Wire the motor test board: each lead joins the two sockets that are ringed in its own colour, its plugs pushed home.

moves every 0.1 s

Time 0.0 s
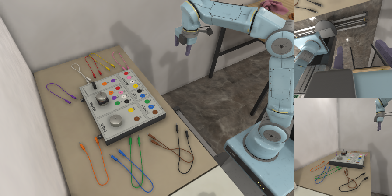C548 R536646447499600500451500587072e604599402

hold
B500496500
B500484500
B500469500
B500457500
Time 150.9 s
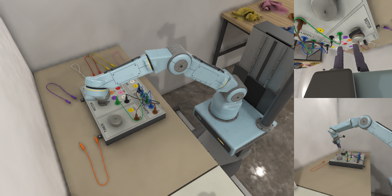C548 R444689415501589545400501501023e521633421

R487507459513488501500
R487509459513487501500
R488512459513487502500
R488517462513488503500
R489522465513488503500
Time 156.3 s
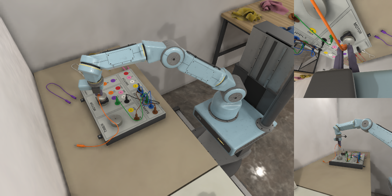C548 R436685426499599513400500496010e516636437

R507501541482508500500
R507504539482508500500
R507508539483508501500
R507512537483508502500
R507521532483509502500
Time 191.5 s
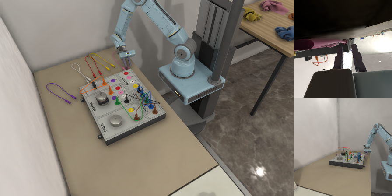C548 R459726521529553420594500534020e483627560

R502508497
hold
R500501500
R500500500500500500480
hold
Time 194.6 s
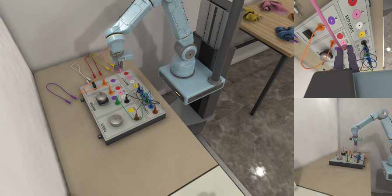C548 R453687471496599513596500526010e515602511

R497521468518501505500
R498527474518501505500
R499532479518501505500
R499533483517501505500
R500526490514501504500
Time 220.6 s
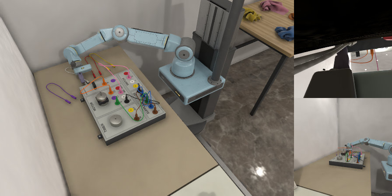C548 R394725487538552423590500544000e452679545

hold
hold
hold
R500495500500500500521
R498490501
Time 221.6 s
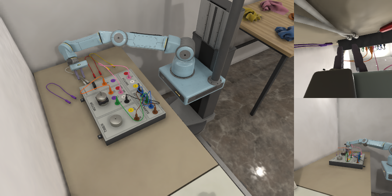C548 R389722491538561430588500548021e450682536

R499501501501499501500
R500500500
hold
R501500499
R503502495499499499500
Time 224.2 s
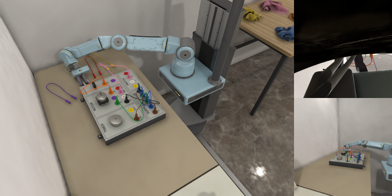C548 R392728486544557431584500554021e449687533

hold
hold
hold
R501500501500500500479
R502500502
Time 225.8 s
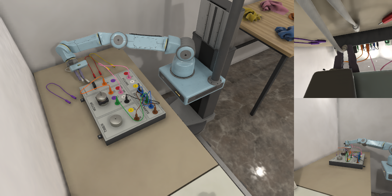C548 R393716486546564439580501560011e450681528

R505467493511486508500
R507467492511486509500e504491468
R509467491510487510500e506472481
R510471490509487510500e511456493
R513474490508488510500
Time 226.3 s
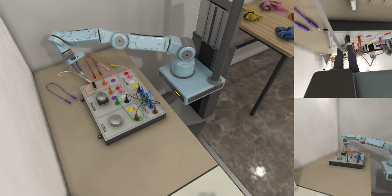C548 R397699482545582464562500578011e453669515

R515479489506489509500
R518482487506489509500
R522483485506489511500
R526485483506487513500
R527488483506487513500
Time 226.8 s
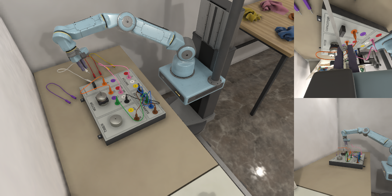C548 R408689474533593483543501590011e464642518

R528491482505487512500
R529493483505487513500e526466502
R530494483504487513500
R530496483503487513500
R531497482503487514500
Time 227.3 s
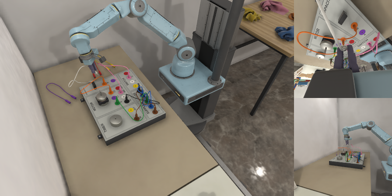C548 R424686465511599497520501598011e479623518

R531498483502487514500
R531500483501486514500
R530501484500487513500
R532502484500487513500
R531505485500487514500
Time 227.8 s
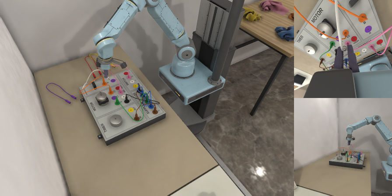C548 R440686456486599499495500600011e496610517

R530509486499487514500e526485500
R528513487497486514500
R523518491497487513500
R521523492497487513500
R516525494496487513500
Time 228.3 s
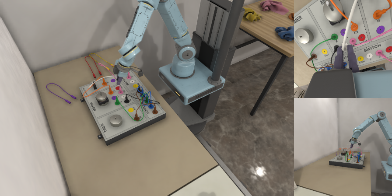C548 R454695450462592489471500596011e508604515

R512524497496488511500e507497492
R510522498496490510500
R507520499496492508500
R506516500496493506500
R502510501498495504500
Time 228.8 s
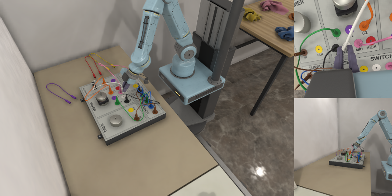C548 R459706449450582474454500589011e511603510

R500505500
R499502500
hold
hold
hold
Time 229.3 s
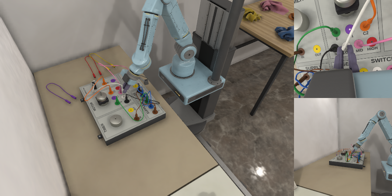C548 R459708449449581473452499588011e510604510

hold
hold
hold
hold
hold
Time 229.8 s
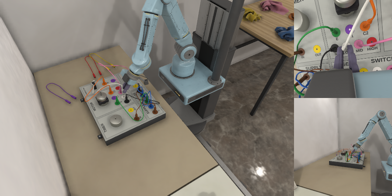C548 R459708449449581473452499588011e510604510

hold
R501503500
R501506501
R500506501
R500505500
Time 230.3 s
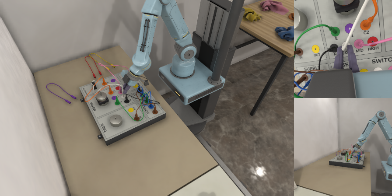C548 R459709450449581473452499588011e508605509

R500506500
R500507500
R500505500
hold
hold
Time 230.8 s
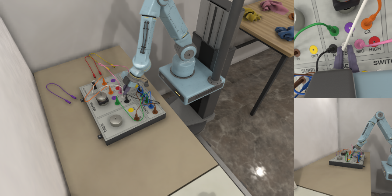C548 R459712450448581473452499588010e506606509

R500507500501500499500
R500513500e490507494
R500514500500500499500e490507495
R500509500
R500505500
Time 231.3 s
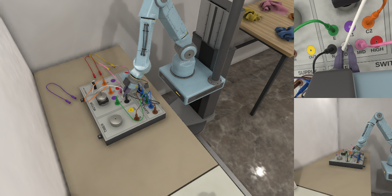C548 R459714449448581473452499588011e504607508

R500502500
R500501500
hold
hold
R500501500500500500510
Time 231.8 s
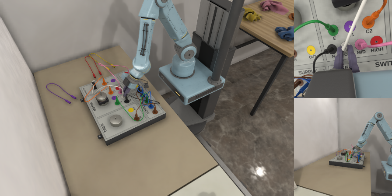C548 R459714449449582473452499588011e504607508

R500501500500500500509
hold
hold
hold
hold
R502495500
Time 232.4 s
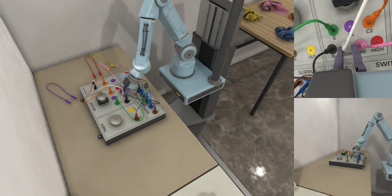C548 R459715449449582473452499588020e504607507

R505489501
R507483503501498499500
R506479504502496497500e523488510
R505476503502496497503e519489515
R502478504502495497500e511492518
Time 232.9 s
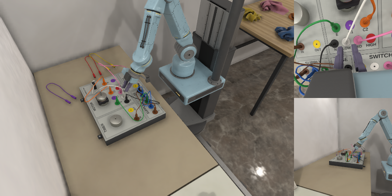C548 R462705451453584473448499586022e514602512

R498482504502494496500e502496521
R495483505502494496500e497499522
R495484505502494496500
R494484506503493496500
R487484510504491496500
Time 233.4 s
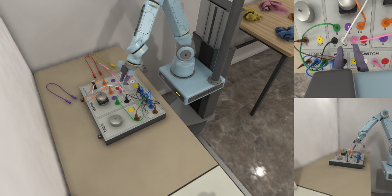C548 R460696454462588472439499579023e513601523

R481484515505489495500
R477485519506488493500
R472488522507487493500
R468492525508485493500
R467497526509485493500
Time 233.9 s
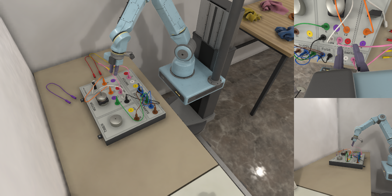C548 R447688464480595476423499563023e499608539

R466499527509485494500
R467501527509485495500
R467503527510485495500
R467506526510485495500
R467511525511485496500
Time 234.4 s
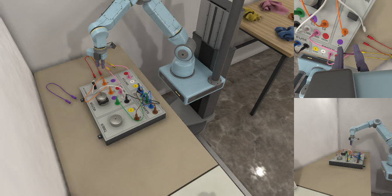C548 R429689479495599490408500539023e485619542

R469517525511485497500
R474524521511485497500
R480532517511485497500
R485537511511485498500e479522490
R489539507511485499500e481521489
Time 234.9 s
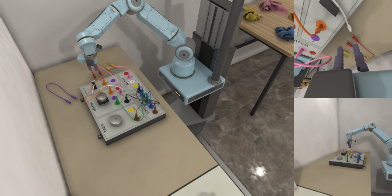C548 R416704489502599510401500512023e473631537

R492536504510487500500e485518487
R496528500508490500500
R499517498505493501500
R500509498
R500504498501499500500
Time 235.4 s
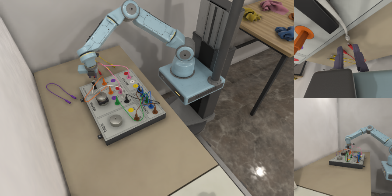C548 R413717490499597522400500495023e468637531

hold
hold
hold
hold
hold
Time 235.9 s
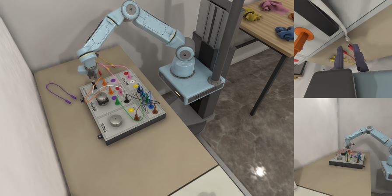C548 R413717489499597523400500495023e468637531

hold
hold
R498505504498500501500
R496510506497500501500
R497514503497500501500
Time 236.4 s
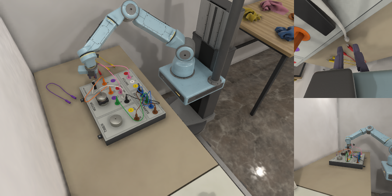C548 R412719491498598520400499496023e467638533

R499516497497499501500
R500512496
R500508498
hold
hold
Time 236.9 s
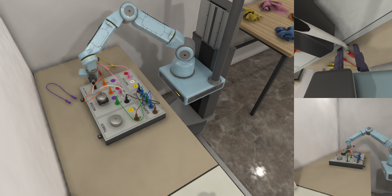C548 R412724490497598518400498495023e465641534

hold
R500500499500500500477
hold
hold
hold
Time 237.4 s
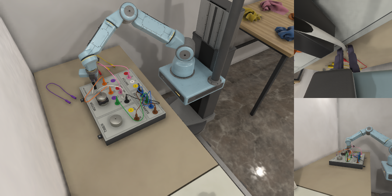C548 R412724490497598518400498495011e465641534

hold
hold
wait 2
R500496501
R500491503500501500500
R499483504498504500500
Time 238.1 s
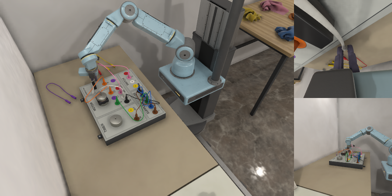C548 R412722490498598518400498496011e466640534

R499476505497508500500e507491509
R501471504495512500500
R501470502494516500500
R502470501493518501500
R503471500493518501500
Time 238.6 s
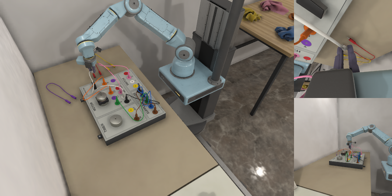C548 R413706492500600507403498523011e471633539

R503470500493518501500
R504471499493517502500e513486510
R506471499493518503500e516485510
R509472499494518503500e519483508
R513475497494518503500e521481507
